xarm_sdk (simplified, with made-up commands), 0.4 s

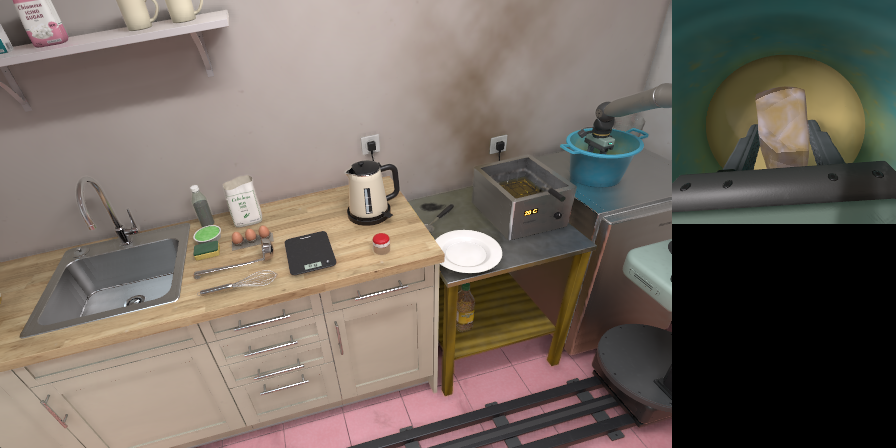R 550 22 931, 0 0 -100, 100 0 0, 53. Base. Camera -813 1353 1876, 81 -10 -57, -21 -97 -13
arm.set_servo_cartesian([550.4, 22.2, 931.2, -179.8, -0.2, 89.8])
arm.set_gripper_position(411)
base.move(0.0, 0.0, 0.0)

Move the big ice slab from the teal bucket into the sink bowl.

arm.set_servo_cartesian([550.4, 22.2, 955.5, -179.8, -0.2, 89.8])
arm.set_gripper_position(335)
